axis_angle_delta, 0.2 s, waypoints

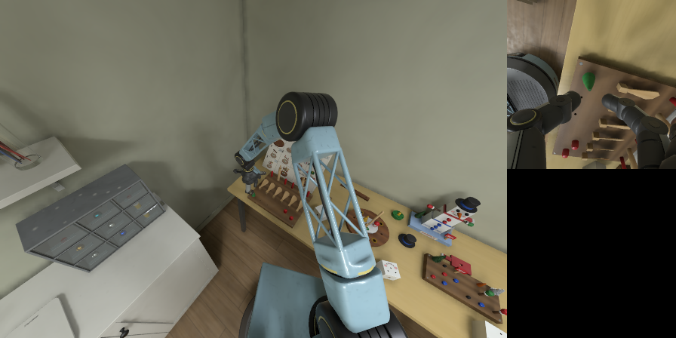R 624 383 904, 4 -14 -99, 99 -14 6, 29, tips 0 -27 176, 30 124 157, 0 25 178, -30 124 157. Base. Camera 17 224 1758, 66 17 -73, 25 -97 0

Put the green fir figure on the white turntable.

position: 0.0 0.0 -1.3; rotation: -0.27 0.96 0.00 0.5; gripper: 3.0; thumb: 0.0 -0.1 0.0; index: 0.0 0.0 0.0; middle: 0.0 0.1 0.0; ring: 0.0 0.0 0.0
base: 0.0 0.0 0.0
